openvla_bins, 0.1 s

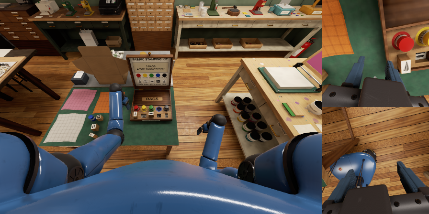R 331 195 804, 0 53 85, 100 0 0, 94. L -294 0 888, 1 53 85, 94 29 -19, 48. Base. Head 0 58. Camera 1657, 0 -53 -85

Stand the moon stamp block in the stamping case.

128 128 128 128 128 128 255 116 131 127 128 135 140 135 128 128 128 128 128
